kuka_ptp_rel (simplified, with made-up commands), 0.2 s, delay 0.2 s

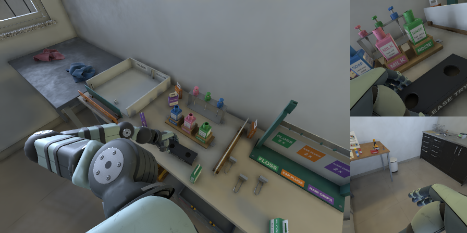R joints 167 7 17 92 83 -34 83, 468 -372 1325, 64 -26 -73, -57 -79 -21, 81, tips 13 -10 103, 18 89 104, 3 90 105, -11 90 102. L joints 111 134 38 127 24 19 -85, 282 391 842, 16 -34 -93, -91 -42 0, 55, tips 13 -5 105, 18 -72 105, 3 -72 105, -11 -72 102. Torso joints 786. Base. Head 58 50. Camera 92 67 1515, 34 54 -77, 85 -53 0

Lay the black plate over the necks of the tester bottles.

L: PTP_REL {A1 -3.66, A2 -2.01, A3 8.05, A4 3.19, A5 4.41, A6 -0.30, A7 6.76}
L: GRIP(39.8)
